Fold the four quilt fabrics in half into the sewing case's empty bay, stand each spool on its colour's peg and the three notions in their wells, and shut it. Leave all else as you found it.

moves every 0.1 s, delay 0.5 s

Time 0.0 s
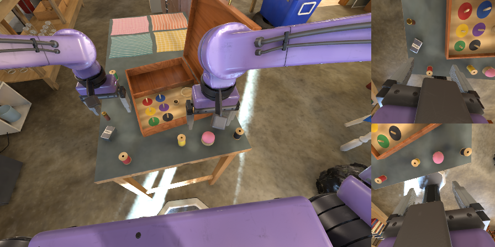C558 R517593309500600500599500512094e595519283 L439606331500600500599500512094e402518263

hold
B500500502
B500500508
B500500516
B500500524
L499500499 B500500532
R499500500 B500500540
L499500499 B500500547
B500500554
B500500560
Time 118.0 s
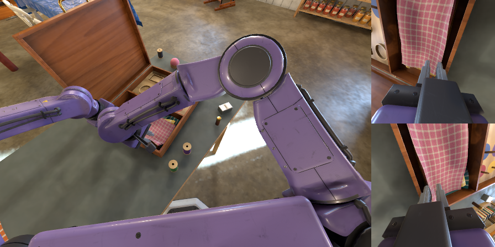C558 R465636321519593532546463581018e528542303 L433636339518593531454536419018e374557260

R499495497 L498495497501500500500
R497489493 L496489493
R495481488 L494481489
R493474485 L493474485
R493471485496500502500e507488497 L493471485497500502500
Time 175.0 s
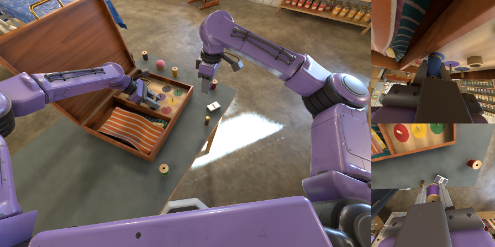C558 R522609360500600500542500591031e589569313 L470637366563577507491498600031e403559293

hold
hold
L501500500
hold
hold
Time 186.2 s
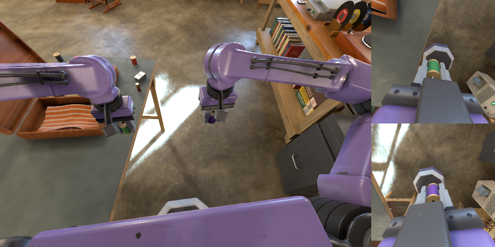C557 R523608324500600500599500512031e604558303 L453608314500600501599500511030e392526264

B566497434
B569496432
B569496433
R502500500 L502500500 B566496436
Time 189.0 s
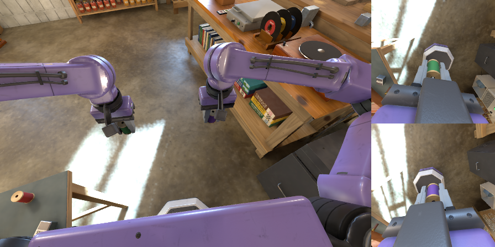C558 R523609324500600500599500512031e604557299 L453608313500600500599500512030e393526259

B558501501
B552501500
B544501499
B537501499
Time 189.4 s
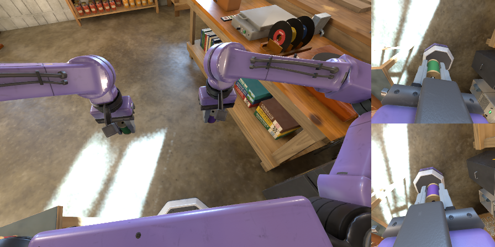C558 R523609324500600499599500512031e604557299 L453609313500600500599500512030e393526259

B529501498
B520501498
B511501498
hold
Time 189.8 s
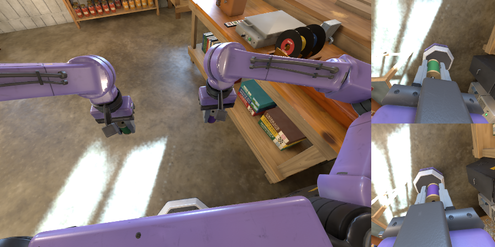C558 R523609324500600499599500512031e604557300 L453609313500600500599500512030e393526260

B503501503
B507501510
B512501518
B516501524
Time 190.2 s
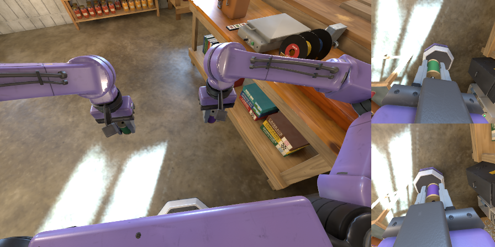C558 R523609324500600499599500512031e604557301 L454609313500600500599500512030e393526261

B519501530
R499500500 L499500499 B523501536
B527502541
B531502546
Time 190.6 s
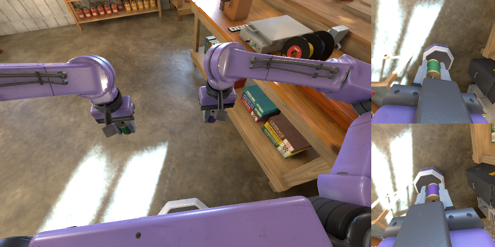C557 R523608324500600500599500512031e604557302 L453608314500600501599500512030e392526264

B534502550
B537502555
B540503562
L499500500 B543503567
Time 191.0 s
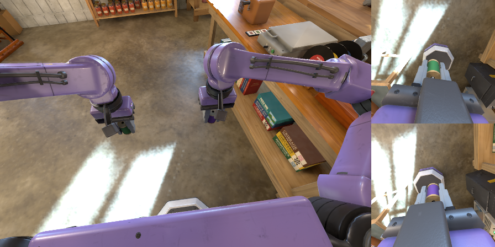C557 R523608324500600500599500512031e605557300 L453608313500600500599500512030e393526263

R498500500 B546503570
B548504573
B550504578
B552504581
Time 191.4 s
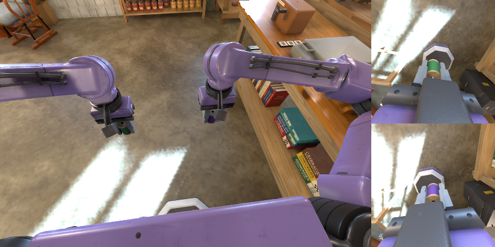C558 R522609324500600500599500512031e605557298 L453608313500600500599500512030e393526263

B553504582
L499500499 B554505586
B555505587
B556505587
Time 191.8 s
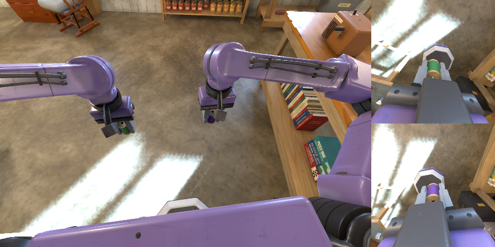C558 R522609324500600500599500512031e606557297 L453609313500600500599500512030e393526263

B557505587
B557506588
B556506588
B556505585
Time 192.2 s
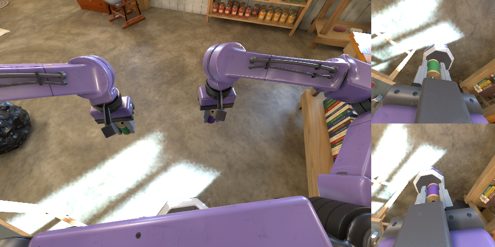C558 R522609324500600500599500512031e606557296 L453609313500600500599500512030e393526263

B555505582
B554505581
B552505580
B551504575
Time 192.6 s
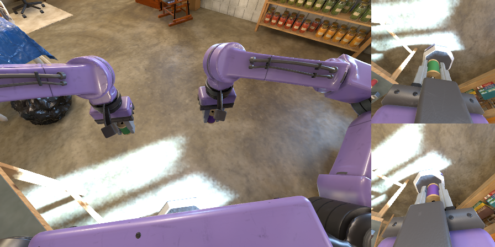C558 R522609324500600499599500512031e606557296 L453609313500600500599500512030e393526263

R499499499 B549504572
B546504569
B544503565
B541503559
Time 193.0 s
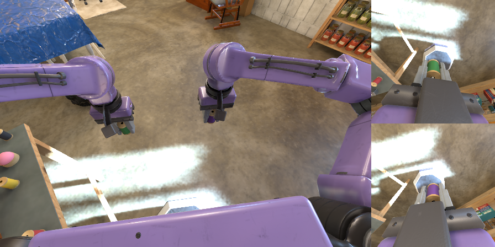C558 R522609324500600499599500512031e606557297 L453609313500600500599500512030e393526262

B538503555
B535502551
L500499500 B532502544
R501499499 B529502539
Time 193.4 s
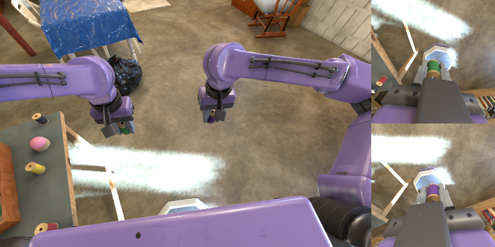C558 R522609324500600499599500512031e606557297 L453609313500600500599500512030e393526262

B525501534
B521501526
L501500499 B517501521
B513501518
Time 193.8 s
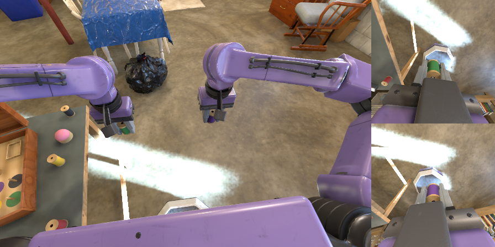C558 R522609324500600499599500512031e605557299 L453609313500600500599500512030e393526262

R501500499 L501500499 B509500512
B505500508
L501499499
hold
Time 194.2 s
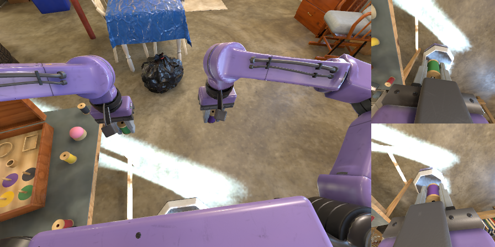C558 R523609324500600499599500512031e605557300 L453609313500600500599500512030e393526262

hold
hold
hold
hold
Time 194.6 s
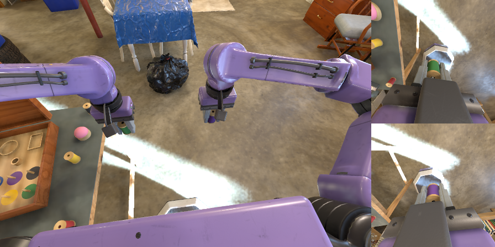C558 R523609324500600499599500512031e604557302 L453609313500600500599500512030e393526262

hold
hold
B502500500
B510500502
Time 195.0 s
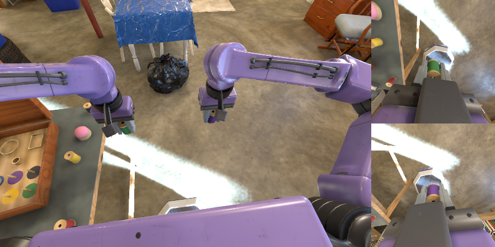C558 R523609324500600500599500512031e604557303 L453609313500600500599500512030e392526263

B523500505
B538500506
B549500505
B558500507
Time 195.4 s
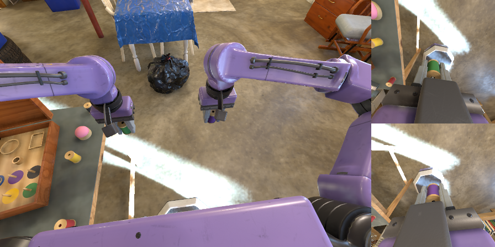C558 R523609324500600500599500512031e604557303 L453608313500600500599500512030e392526262

B563500510
B566500511
B564500512
B559500512
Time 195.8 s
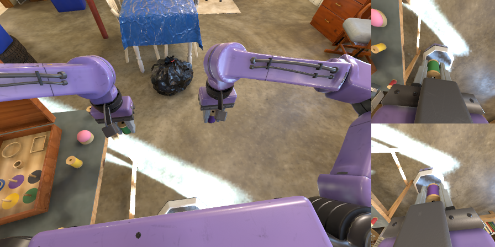C557 R523608324500600500599500512031e604557301 L453608314500600501599500512030e393526261

B551500511
B540499509
B527499506
B513499504
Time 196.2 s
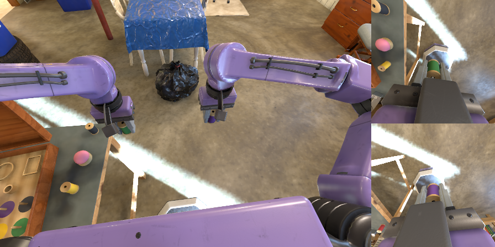C558 R523609324500600500599500512031e604557303 L453608313500600500599500512030e392526262

B503499506
B499499510
B499499517
B500499524
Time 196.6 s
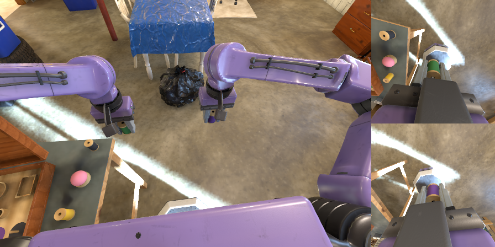C558 R523609324500600499599500512031e604557300 L454609313500600500599500512030e393526260

B500499531
L499500500 B500499537
R499499499 B500499542
B500499548
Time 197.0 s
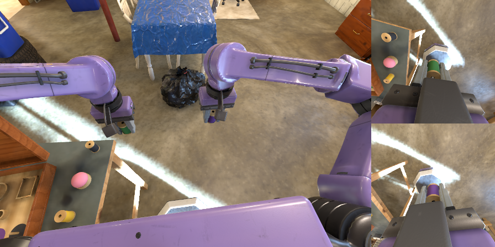C557 R523608324500600500599500512031e604557303 L453608313500600500599500512030e392526264

B500499554
B500499560
R499500500 L499500500 B500499564
B500499569
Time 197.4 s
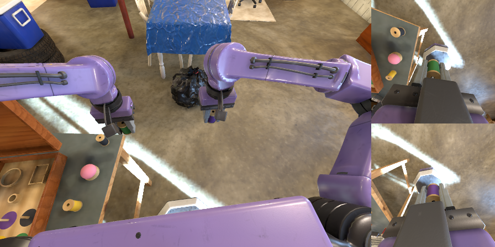C558 R523609324500600499599500512031e605557301 L453609313500600500599500512030e393526264

B500499573
B500499577
B501499580
B501499583
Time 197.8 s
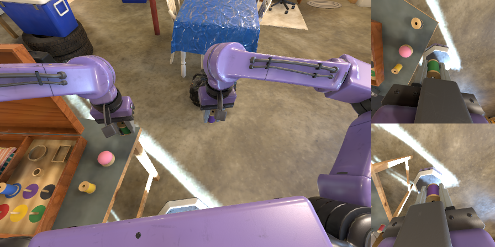C558 R522609324500600500599500512031e605557300 L453609313500600500599500512030e393526265

B500499586
B500499588
B500499589
B501499589
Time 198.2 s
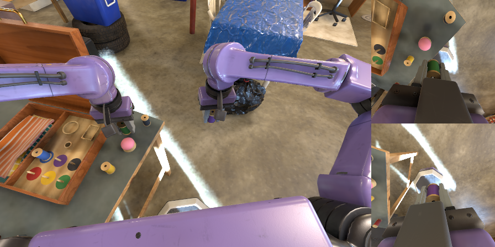C558 R522609324500600500599500512031e606557300 L453609313500600500599500512030e393526265

B501499589
R500500500 B501499589
B500499589
B500499587
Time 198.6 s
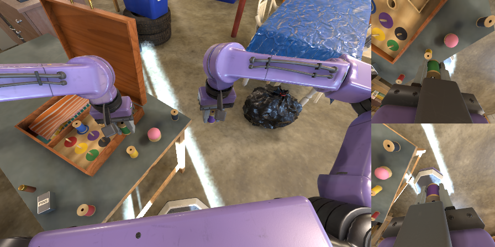C558 R522609324500600500599500512031e606557300 L453608313500600500599500512030e394526266

B501499584
B501499581
L500500500 B501499579
B501499575
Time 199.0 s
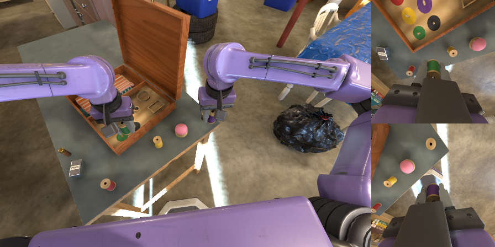C558 R522609324500600499599500512031e606557299 L453609313500600500599500512030e393526265

B501499571
B501498567
B501498562
B501498556
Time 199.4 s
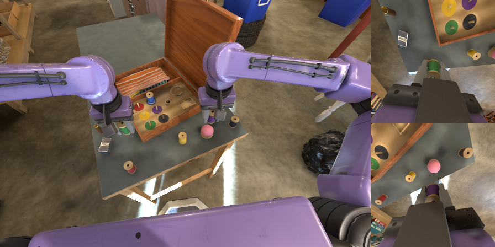C558 R522609324500600500599500512031e606557300 L453609313500600500599500512030e393526265

R501500500 L501500500 B501498550
B501498544
B501498538
B500498531
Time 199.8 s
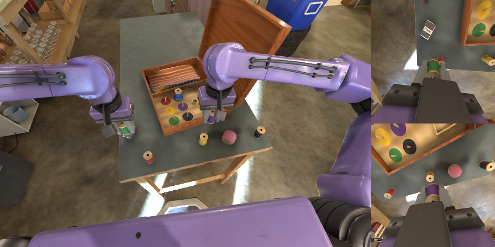C558 R522609324500600500599500512031e605557301 L453609313500600500599500512030e393526264

R501500500 L501499500 B500498525
L501499500 B501498517
B501498511
L501500501
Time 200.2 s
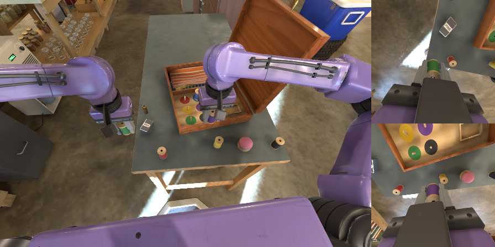C558 R522609324500600500599500512031e605557301 L453609313500600500599500512030e393526264

R501500500
hold
hold
hold
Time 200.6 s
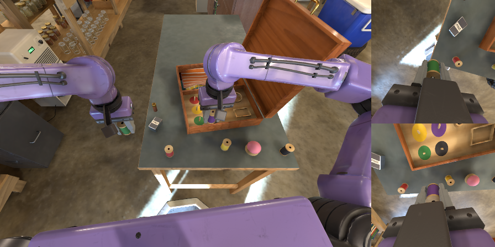C557 R523609324500600500599500512031e604557303 L453608313500600500599500512030e393526263

hold
R502503507 B500500500
R504506515
R506510526
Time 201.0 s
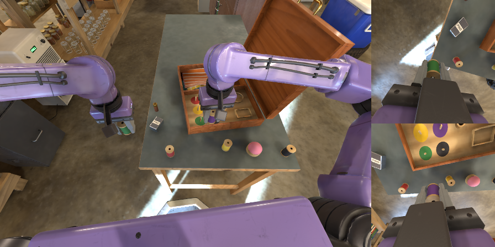C558 R523609324500600500599500512031e604557303 L453608313500600500599500512030e392526262

R508513535
R509515540e497513505
R510516542501499500500e496516506
R510516541
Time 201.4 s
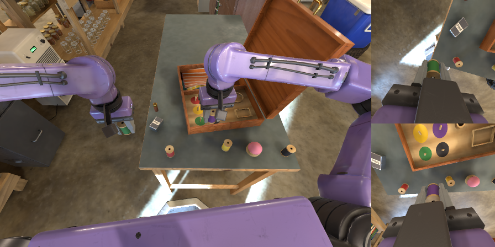C558 R523609325500600500599500512031e604557303 L453608313500600500599500512030e392526262

R510516542
R510517541
R509520540
R508525536e490517508
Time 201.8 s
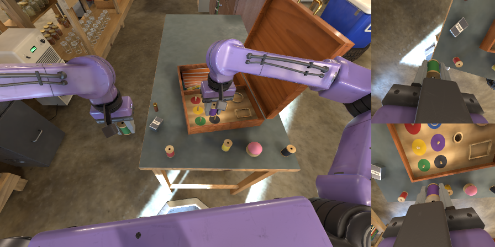C558 R526613336500600499599500512031e603560304 L453608313500600500599500512030e392526262

R506529531e491520507
R504528523
R502524516
R501514509
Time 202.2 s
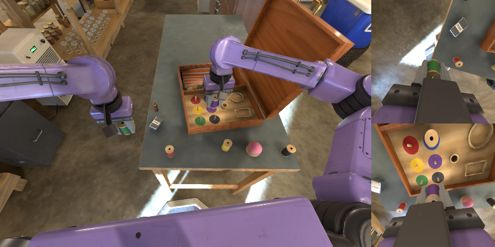C558 R529619349500600499599500513031e601564306 L453608313500600500599500512030e392526262

hold
R500502501
hold
R500500499500499500500
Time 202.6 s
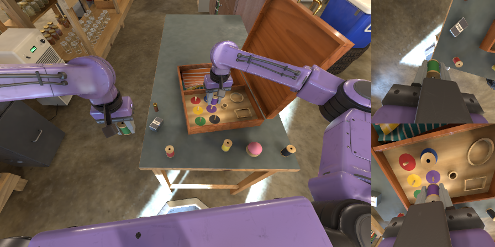C558 R531628359500600499599500513031e598570308 L453609313500600500599500512030e392526262

hold
hold
hold
R500500500
R500502500
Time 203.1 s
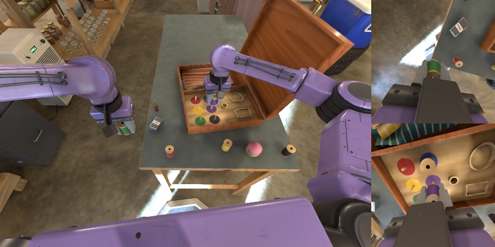C558 R531630361500600500599500513031e597571309 L453609313500600500599500512030e392526262

R500503500
R500505499
R500506499
R500506499
R500507500
